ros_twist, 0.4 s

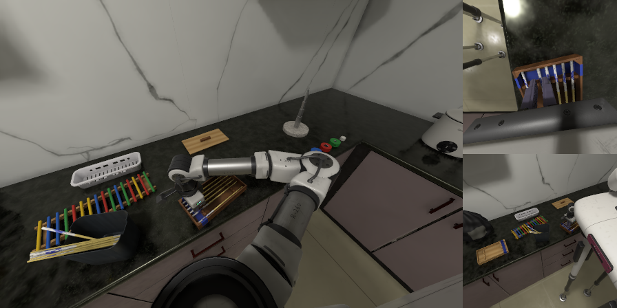R 570 48 925, 0 0 -100, 87 50 0, 11. Base. Head -14 43. Camera 250 -20 1479, 71 -17 -68, -24 -97 0

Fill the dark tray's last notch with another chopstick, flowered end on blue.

twist: {linear: {x: -0.014, y: 0.144, z: 0.214}, angular: {x: 0.04, y: 0.01, z: -0.18}}
gripper: {position: 0.014}
cmd_vel: {linear: {x: 0.000, y: 0.000}, angular: {z: 0.000}}
head: {pan: 0.00, tilt: 0.00}
